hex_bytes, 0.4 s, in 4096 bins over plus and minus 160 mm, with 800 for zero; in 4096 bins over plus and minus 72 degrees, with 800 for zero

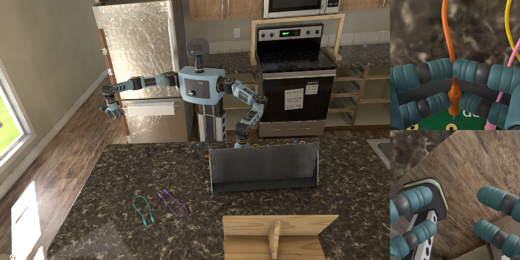R -651 963 1721, 0 100 0, -76 0 65, 36, tips 19 -26 111, 19 26 111, -19 26 110, -19 -26 110. L 189 1077 1312, -1 100 1, 100 1 2, 0, tips 19 4 106, 19 -6 107, -19 -10 107, -19 10 107. Base. Camera 1146, -5 54 84, 100 8 0

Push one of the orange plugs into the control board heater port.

7FD8057FE800800800AC98008008008008008008008008008008008007AF80081C800800800FFB800800800800800800800800800800800800800800800
